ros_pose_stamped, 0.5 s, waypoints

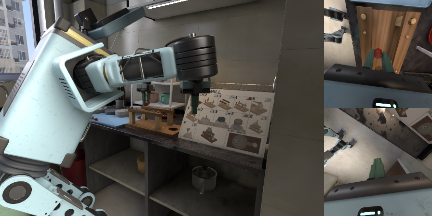R 433 -354 200, 1 -1 -100, 85 -52 1, 0. L 506 106 163, 0 1 -100, 99 10 0, 22. Base. Camera -155 -873 363, 62 76 -19, 78 -63 1
right_pose: {position: {x: 0.4329, y: -0.3538, z: 0.2005}, orientation: {x: 0.873, y: 0.488, z: 0.003, w: 0.006}}
right_gripper: {position: 0.0000}
left_pose: {position: {x: 0.5065, y: 0.1058, z: 0.1628}, orientation: {x: -0.670, y: -0.743, z: -0.001, w: 0.004}}
left_gripper: {position: 0.0224}
base: {forward: 0.0000, left: 0.0000, turn_left: 0.000}

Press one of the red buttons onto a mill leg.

right_pose: {position: {x: 0.4328, y: -0.3537, z: 0.2006}, orientation: {x: 0.873, y: 0.488, z: 0.004, w: 0.005}}
right_gripper: {position: 0.0001}
left_pose: {position: {x: 0.5015, y: -0.0090, z: 0.1684}, orientation: {x: -0.616, y: -0.788, z: 0.002, w: -0.001}}
left_gripper: {position: 0.0000}
base: {forward: 0.0000, left: 0.0001, turn_left: 0.000}
